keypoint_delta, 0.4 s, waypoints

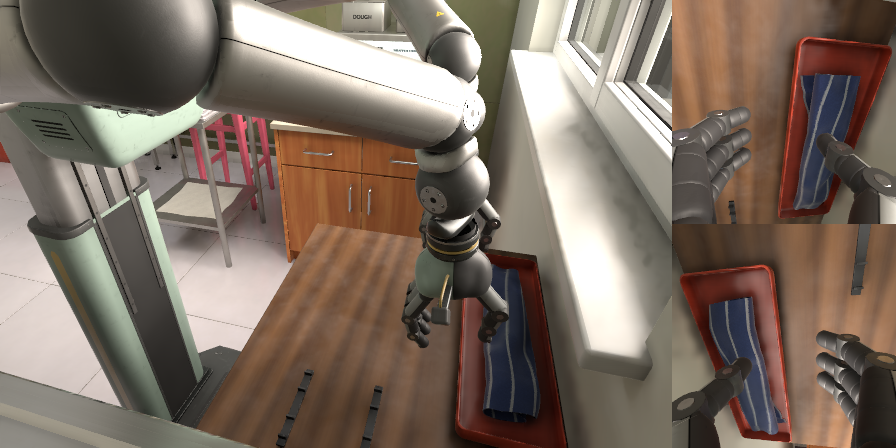R 155 447 404, 15 99 2, -95 14 29, 63, tips 0 -41 145, 23 39 147, 0 40 147, -23 40 147. L 211 449 608, 11 99 -10, 95 -14 -27, 64, tips 0 41 145, 23 -41 147, 0 -40 147, -23 -40 146. Base. Camera 557, -1 55 83, 100 2 0

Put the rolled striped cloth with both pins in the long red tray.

R453479503499501500490499503t500500500i500500500m500500500r500500500 L460477523498503500490500504t500500500i500500500m500500500r500500500 B500500500
